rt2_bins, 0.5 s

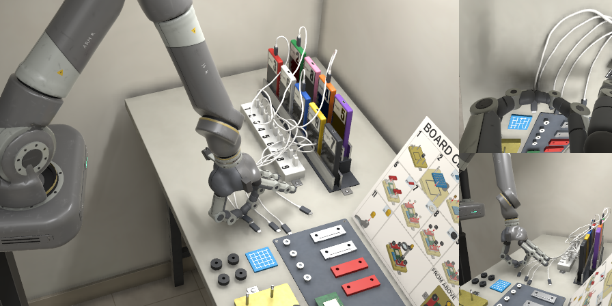R 497 114 28, 18 -1 -98, 85 51 15, 0, tips 0 -13 158, 30 124 158, 0 6 161, -30 126 156. Base. Camera 361 -1024 1251, 7 74 -67, 100 -9 1

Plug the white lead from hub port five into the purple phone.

0 141 142 168 183 121 81 255 128 128 128 128 128 128 128 128 128 128 128 128 128 128 128
